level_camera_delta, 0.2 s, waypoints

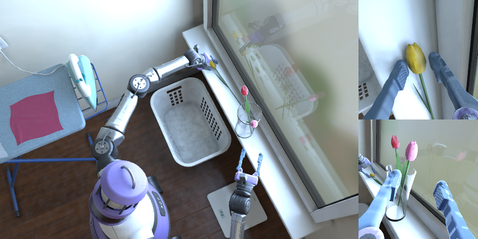R 203 1312 361, 29 -8 95, 96 5 -29, 54. L 64 1547 936, 49 82 29, 71 -57 41, 35. Camera 1578, -7 93 37, 100 7 0

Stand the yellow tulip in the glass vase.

R500500500 L502502501500500500497
